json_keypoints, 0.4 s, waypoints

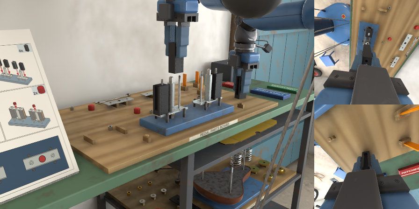R 438 -281 47, 0 0 -100, 97 -25 0, 27. L 415 60 202, 0 0 -100, 100 0 0, 27. Base. Camera -136 627 311, 70 -64 -30, -67 -74 1
{"right": {"points": [438.1, -281.4, 166.7, 415.6, -275.3, 46.7, 461.1, -287.1, 46.7]}, "left": {"points": [415.5, 59.7, 322.3, 438.8, 59.7, 202.3, 391.8, 59.9, 202.3]}, "base": [0.0, 0.0, 0.000]}

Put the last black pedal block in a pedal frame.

{"right": {"points": [437.8, -281.5, 166.4, 419.6, -276.6, 46.4, 456.3, -286.1, 46.4]}, "left": {"points": [414.9, 41.2, 315.7, 433.8, 41.2, 195.7, 395.8, 41.4, 195.8]}, "base": [0.1, 0.1, 0.000]}
